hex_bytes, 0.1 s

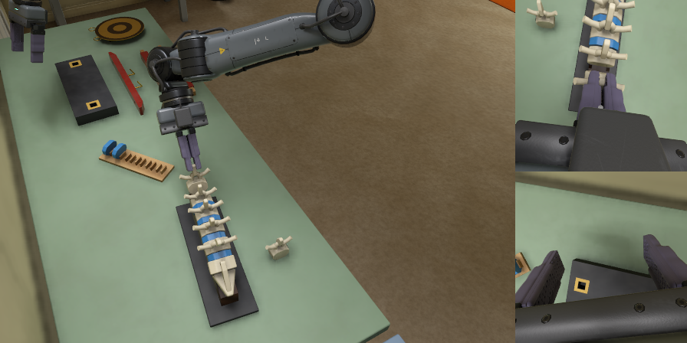R -606 599 1012, -22 91 -35, -76 7 65, 94. L -131 632 629, 22 74 -63, -94 0 -34, 7. Base. Camera 809, 0 72 69, 100 0 0

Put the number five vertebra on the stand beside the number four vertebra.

8008008008008008000007F8801810800800800FF0800800800
